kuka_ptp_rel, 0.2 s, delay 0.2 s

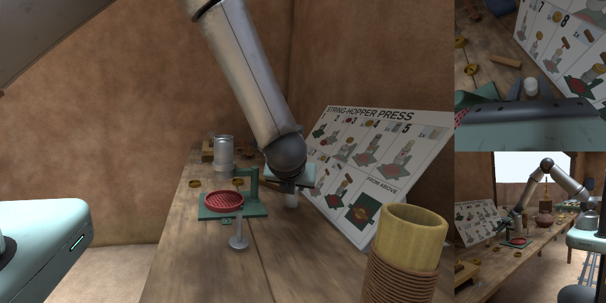R joints -18 43 -5 108 110 39 36, 604 275 824, 39 68 -62, 87 -50 0, 34. Torso joints 458. Base. Camera 382 -229 1052, 9 96 -25, 100 -9 -1

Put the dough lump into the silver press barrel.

GRIP(29.9)
